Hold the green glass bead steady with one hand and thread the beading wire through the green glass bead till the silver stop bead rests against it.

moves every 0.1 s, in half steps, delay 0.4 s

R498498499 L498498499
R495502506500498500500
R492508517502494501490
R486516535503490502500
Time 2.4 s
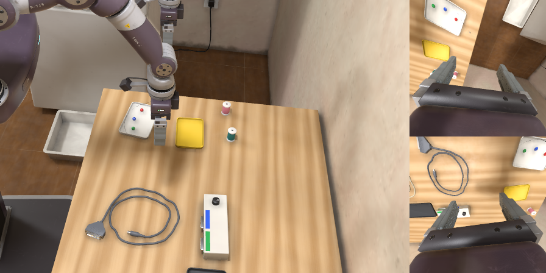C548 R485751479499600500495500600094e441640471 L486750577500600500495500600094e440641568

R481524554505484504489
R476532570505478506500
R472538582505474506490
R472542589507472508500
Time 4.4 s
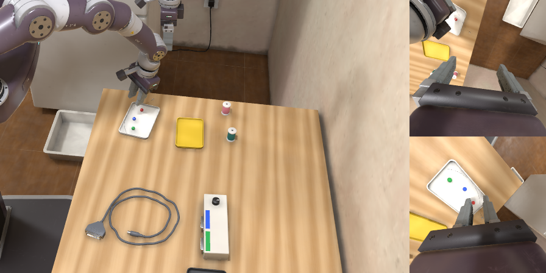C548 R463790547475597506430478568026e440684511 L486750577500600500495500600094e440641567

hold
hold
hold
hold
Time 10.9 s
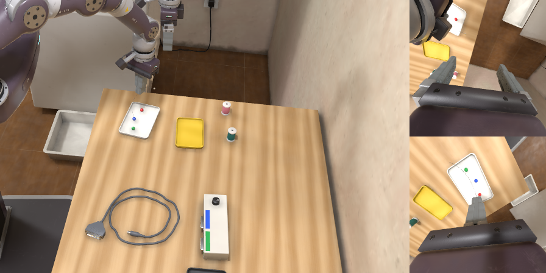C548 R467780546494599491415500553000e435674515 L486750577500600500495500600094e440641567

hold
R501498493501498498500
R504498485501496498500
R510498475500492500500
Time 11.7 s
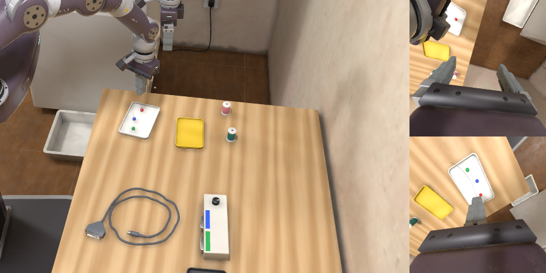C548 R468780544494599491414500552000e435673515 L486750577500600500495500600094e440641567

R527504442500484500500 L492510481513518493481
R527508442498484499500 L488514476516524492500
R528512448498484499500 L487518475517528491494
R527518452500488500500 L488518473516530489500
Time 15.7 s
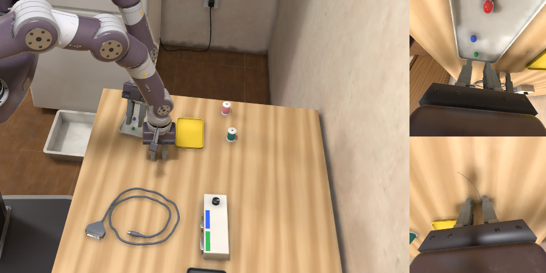C548 R484803498500600500400500494024e452684487 L462797525487584447597500476028e444683555

hold
hold
R497498500
L496496499
hold
L498498499
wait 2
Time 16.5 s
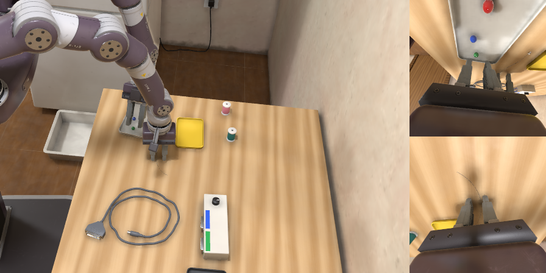C548 R484803498500600500400500494024e452684487 L462797525487584447597500476028e444684555

R497500500 L497498500500504500500
R496498502 L496500499500512500500
R492498504500502500497 L494502498500522500500
R491498505500504500500 L491502498501530498500
R492500504 L493502499501534498500
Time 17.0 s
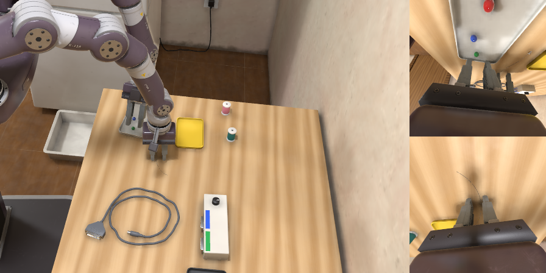C548 R484803498500600500400500494024e452684487 L462797525487584447597500476028e444683555

R493504502 L491504498502536501500
R496506502 L493504499502532501500
R497506500 L494506501500524500500
R498504499 L496508499500514500500
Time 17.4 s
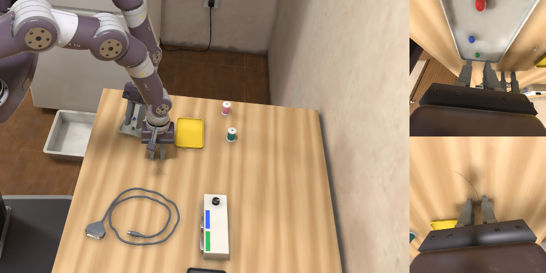C548 R483803499500600500400500496021e452684488 L461797525479584450592499461028e446685554

R498504499 L496508499
R497504500 L498508499
R497504500 L498508499
R497498500 L497494500
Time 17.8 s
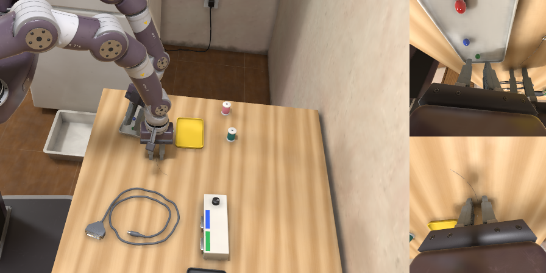C548 R482805500500600500400500496021e451685488 L460799525468584456581500441028e448688552

hold
L500494500
R498498499
hold
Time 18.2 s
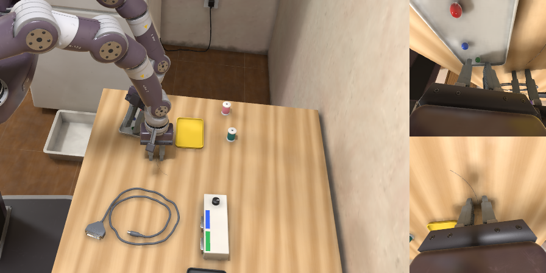C548 R483805500500600500400500496021e451686488 L460801525466584457579500439028e448690551

hold
L497500500
L497502500
L498504499
L498506499
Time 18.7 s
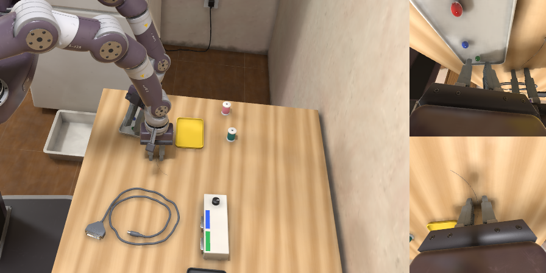C548 R483805500500600500400500496021e451686488 L460800525467584457579500439028e448689551

L498506499
L500506500
L498504499
L497504500
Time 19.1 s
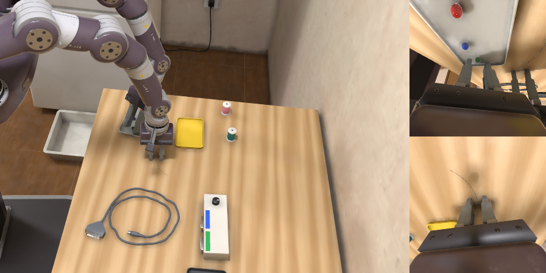C548 R483805500500600500400500496021e451686488 L460801525466584457579500439028e448690551

L498498499
hold
hold
hold
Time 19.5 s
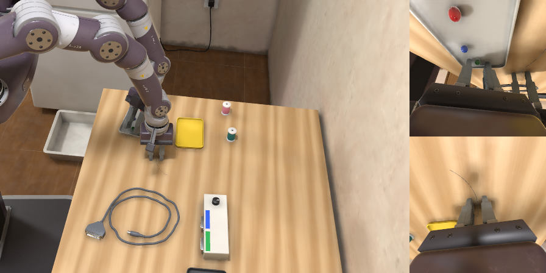C548 R483805500500600500400500496021e451686488 L460802525466584457579500439028e448691551

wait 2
R498498499500500500493 L496496502
L496496502500500500493
L498498503
L496498505500502500486
L496498502
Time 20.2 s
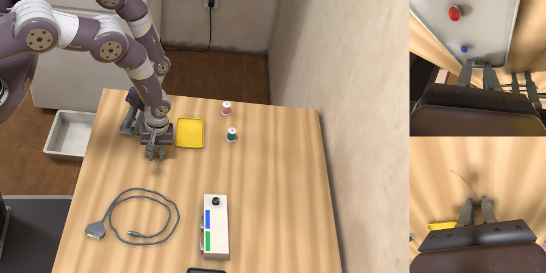C548 R483805500500600500400500496021e451686488 L460802525467584457579500439028e448691551

hold
R497498500500500500486 L497498500501500498486
L497498500
hold
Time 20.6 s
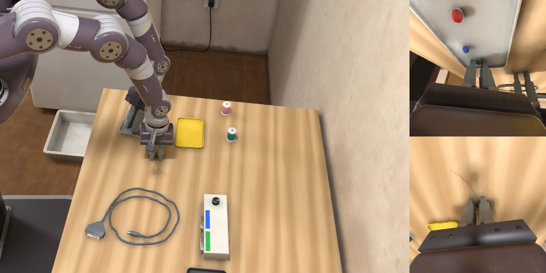C548 R483805500500600500400500496014e451686488 L459802526466584457579500439014e448691552

hold
L498498499
L498492499
L498486499
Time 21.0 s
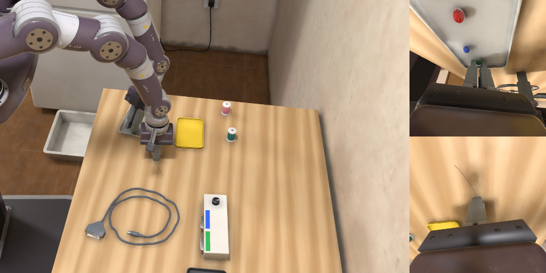C548 R482805500500600500400500496000e451686488 L459802526467584457579500439011e448691552

L498476499498500499500
R498494499 L498470499498500496500
R500490500 L500468500499498489500
R501488498 L498468499498498483500
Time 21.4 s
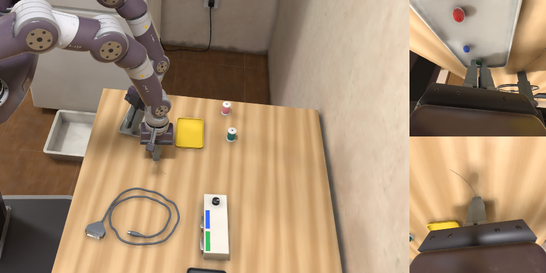C548 R482805500500600500400500496000e451686488 L459801526467584457579500439011e448690552

R501486498 L498474499498498476500
R503484500 L500480497498498470500
R504482501 L501484496496498466500
R506478499 L501484496497498465500
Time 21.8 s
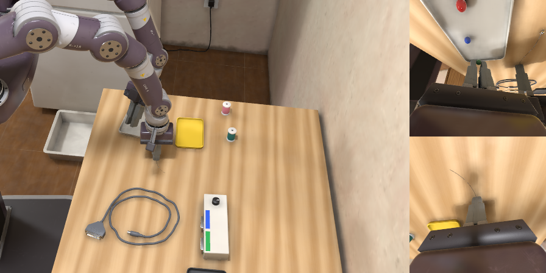C548 R483804500500600500400500496000e451685488 L460796526471585456579496439011e447683552

R507478501 L504484495497498465500
R508480499 L503484492497498465500
R511478499 L506486489497498465500
R513476500 L508486486495498464500e448504498
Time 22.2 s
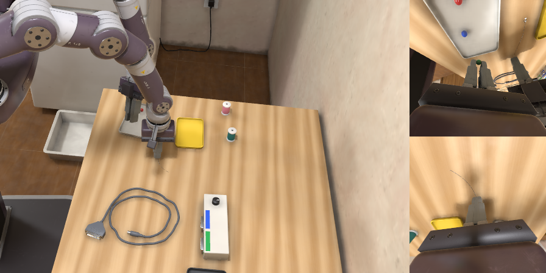C548 R484801500500600500400500496000e452683488 L460791525491588454577477441011e441675553

R513476500 L509486485495498464500e462506496
R513476500 L511486483495498464500e475506493
R510474500e500494497 L512486481494498465500e492508491
R508474503e500484500 L513486480495498464500e501512488
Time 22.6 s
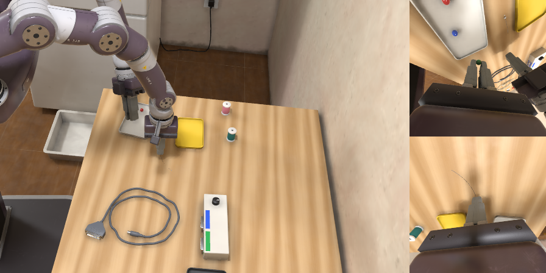C548 R486797500500600500400500496000e452679487 L462788523516586452569455443011e428673552

R505472506498502499500 L517488478495498464500e499520484
R501472511 L519490479495498464500e502528484
R498474519497502500500 L518492476495498464500e510534480
R499474524496504499500 L520492475495498461500
